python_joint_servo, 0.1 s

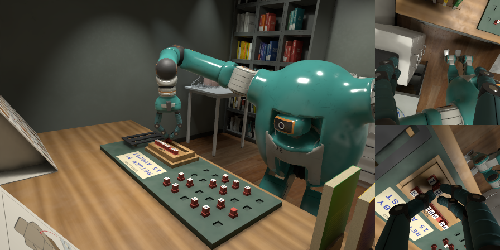R joints 125 110 -96 126 -74 84 84, 376 -363 81, -7 2 -100, -73 68 6, 4, tips 0 -11 145, 12 12 147, -12 6 145. L joints 150 97 -72 118 -46 115 -25, 329 277 322, 0 -1 -100, -1 -100 1, 126, tips 0 75 145, 12 -74 147, -12 -74 147. Torso joints 366. Base. Camera 1002 219 376, -75 -60 -29, -63 77 4
right.servo_j([2.175, 1.914, -1.673, 2.207, -1.299, 1.463, 1.460])
right.gripper.move(0.004)
right.move_thumb(0.000, -0.011, 0.145)
right.move_index(0.012, 0.012, 0.147)
right.move_middle(-0.012, 0.006, 0.145)
left.servo_j([2.616, 1.685, -1.258, 2.060, -0.808, 2.005, -0.445])
left.gripper.move(0.126)
left.move_thumb(0.000, 0.075, 0.145)
left.move_index(0.012, -0.074, 0.147)
left.move_middle(-0.012, -0.074, 0.147)
torso.move(0.366)
base.move(0.000, 0.000, 0.000)

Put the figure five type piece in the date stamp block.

right.servo_j([2.166, 1.913, -1.677, 2.210, -1.305, 1.454, 1.463])
right.gripper.move(0.000)
right.move_thumb(0.000, -0.006, 0.143)
right.move_index(0.012, 0.005, 0.144)
